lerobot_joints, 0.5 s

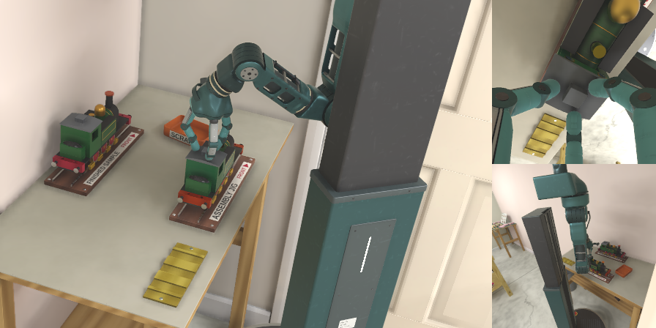R joints -90 -6 131 -24 -93 -148, 121 286 155, -1 -1 -100, -63 -77 1, 37, tips 0 -26 153, 23 14 152, -24 14 152. Torso joints 833. Base. Camera -1212 839 1013, 76 -38 -52, -37 -92 12
{"j1.pos": -90.4, "j2.pos": -6.1, "j3.pos": 131.5, "j4.pos": -23.8, "j5.pos": -92.7, "j6.pos": -148.4, "grip.pos": 25, "thumb_x.pos": 0.0, "thumb_y.pos": -26.3, "thumb_z.pos": 152.7, "index_x.pos": 23.4, "index_y.pos": 13.5, "index_z.pos": 152.2, "middle_x.pos": -23.8, "middle_y.pos": 13.7, "middle_z.pos": 152.0, "t1.pos": 832.7, "forward.pos": 0.0, "left.pos": 0.0, "turn_left.pos": 0.0}

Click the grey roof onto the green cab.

{"j1.pos": -92.7, "j2.pos": -1.3, "j3.pos": 134.9, "j4.pos": -25.3, "j5.pos": -100.0, "j6.pos": -152.2, "grip.pos": 24, "thumb_x.pos": 0.0, "thumb_y.pos": -26.4, "thumb_z.pos": 152.7, "index_x.pos": 22.4, "index_y.pos": 13.2, "index_z.pos": 152.1, "middle_x.pos": -22.9, "middle_y.pos": 13.0, "middle_z.pos": 152.0, "t1.pos": 832.7, "forward.pos": 0.0, "left.pos": 0.0, "turn_left.pos": 0.0}
